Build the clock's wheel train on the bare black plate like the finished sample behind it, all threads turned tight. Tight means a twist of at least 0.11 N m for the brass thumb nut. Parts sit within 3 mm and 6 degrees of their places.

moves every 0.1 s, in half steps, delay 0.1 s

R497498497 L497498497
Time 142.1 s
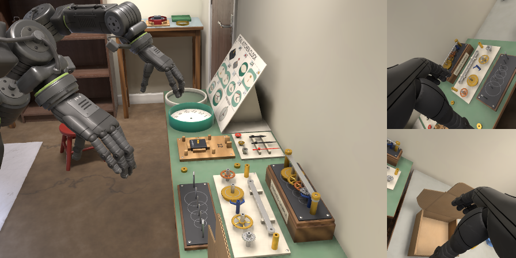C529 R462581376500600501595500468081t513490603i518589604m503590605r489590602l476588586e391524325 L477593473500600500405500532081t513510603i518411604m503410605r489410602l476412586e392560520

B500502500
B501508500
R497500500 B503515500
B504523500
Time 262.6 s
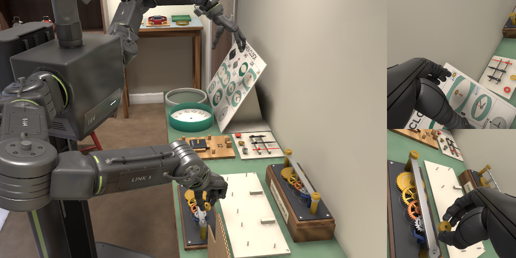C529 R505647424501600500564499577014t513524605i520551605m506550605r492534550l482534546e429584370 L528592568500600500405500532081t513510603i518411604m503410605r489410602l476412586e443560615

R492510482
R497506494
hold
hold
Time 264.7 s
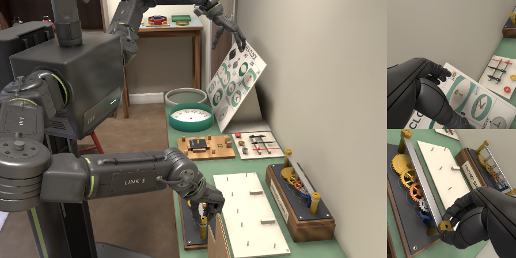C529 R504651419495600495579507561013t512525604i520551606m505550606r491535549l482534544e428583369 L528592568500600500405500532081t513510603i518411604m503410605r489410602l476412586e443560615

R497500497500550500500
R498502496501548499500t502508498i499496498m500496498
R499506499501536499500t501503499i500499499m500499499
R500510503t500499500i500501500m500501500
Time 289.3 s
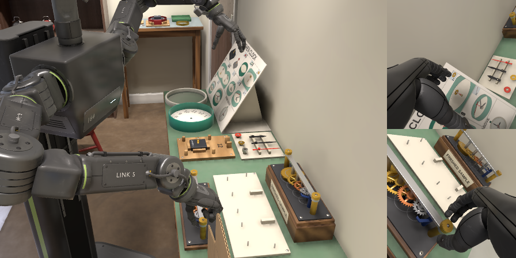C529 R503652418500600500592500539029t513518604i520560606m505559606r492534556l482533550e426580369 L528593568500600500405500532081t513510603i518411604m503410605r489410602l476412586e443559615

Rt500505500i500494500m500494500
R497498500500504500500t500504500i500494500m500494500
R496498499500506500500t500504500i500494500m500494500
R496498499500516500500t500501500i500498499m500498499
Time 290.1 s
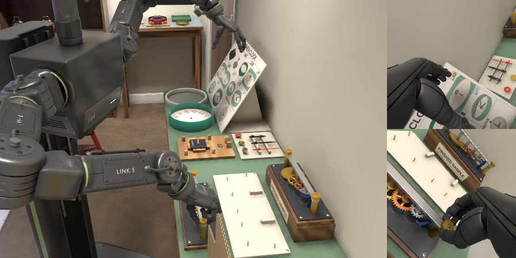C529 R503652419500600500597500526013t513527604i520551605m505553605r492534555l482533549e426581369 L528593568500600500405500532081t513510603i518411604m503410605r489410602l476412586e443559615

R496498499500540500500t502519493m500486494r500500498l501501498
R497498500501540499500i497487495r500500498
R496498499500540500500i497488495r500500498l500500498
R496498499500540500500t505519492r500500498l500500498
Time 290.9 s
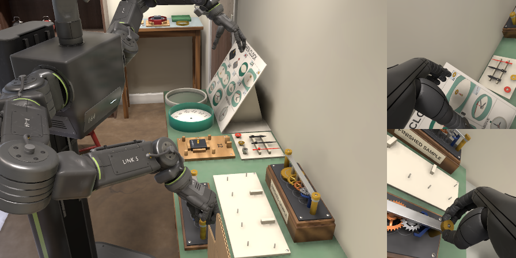C529 R503652419500600500598500479011t509528603i521549605m506553606r492534549l482534544e430585370 L528593569500600500405500532081t513510603i518411604m503410605r489410602l476412586e443559615

R496498499500524500500
R497500497500492500500t511519492l500501499
hold
hold
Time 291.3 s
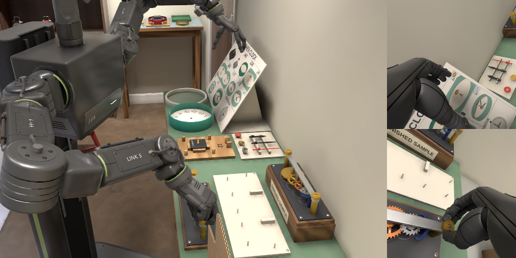C529 R503652419500600500596500472011t508528603i521549605m506553606r492535548l482535543e433586371 L528593568500600500405500532081t513510603i518411604m503410605r489410602l476412586e443560615

Rt512520492m499484492r500501499
hold
R496498499t507511497i498494498m499491497
R496496499t500501500i500499500m499499500r500499501
Rt500499500i500501500m499501500
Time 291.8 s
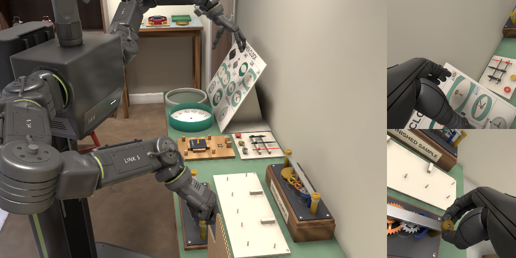C529 R503652419500600500597500475012t509527604i521549605m506554606r492535547l482535543e431585371 L528593568500600500405500532081t513510603i518411604m503410605r489410602l476412586e443560615

Rt500499500i500502500m500501500
R497488497t500498499m500501499
R497472497t500498500i500502500m500502500
R496456499t500496500i500504499m500504499
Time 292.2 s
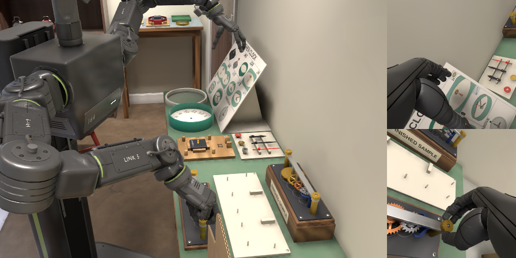C529 R503651419500600500597500475016t509526603i521553605m506556606r492534548l482535543e431585371 L528593568500600500405500532081t513510603i518411604m503410605r489410602l476412586e443560615

R490448499t502490501i499511500m500508500r500500503l500499501
R484440499t503485501i499516500m500512499l500498504
R477422498t503482501i499518501m500515500r499501504l500499503e471464493
R476414497i499513500r500500504l501499505e469460493
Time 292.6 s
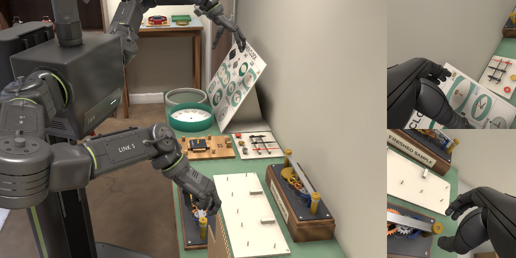C529 R502642419500600500597500475040t511514604i520566605m506567606r492534551l482533545e429582370 L528593568500600500405500532081t513510603i518411604m503410605r489410602l476412586e443560615

R476422497r500499504
R480444498l501500503
R489468498
Rl500500501
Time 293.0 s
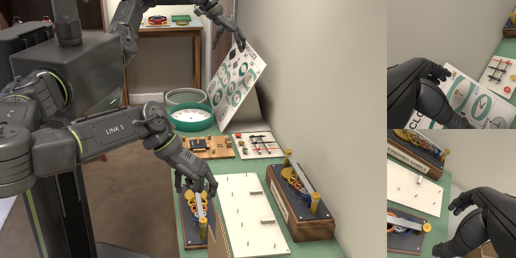C529 R498630418500600500597500475059t512504605i520576605m506575606r492534555l482533549e424577369 L528593568500600500405500532081t513510603i518411604m503410605r489410602l476412586e443560615

hold
hold
hold
hold
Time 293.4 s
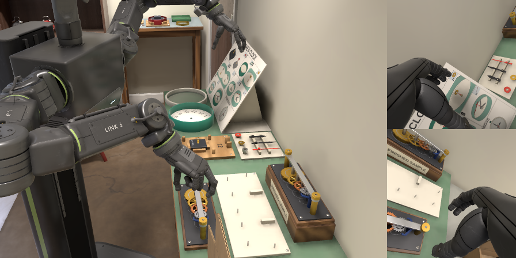C529 R498629418500600500597500475060t512503605i520576605m506575606r492533555l482533550e423576369 L528593568500600500405500532081t513510603i518411604m503410605r489410602l476412586e443560615

hold
hold
hold
hold
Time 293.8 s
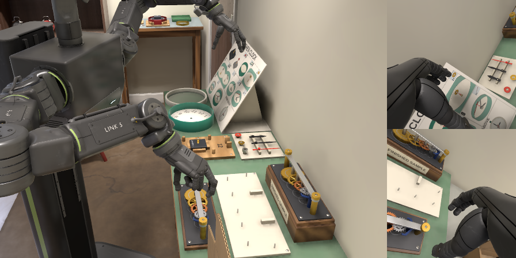C529 R498629418500600500597500475060t512503605i520576605m506575606r492533555l482533550e423576369 L528593568500600500405500532081t513510603i518411604m503410605r489410602l476412586e443560615

done
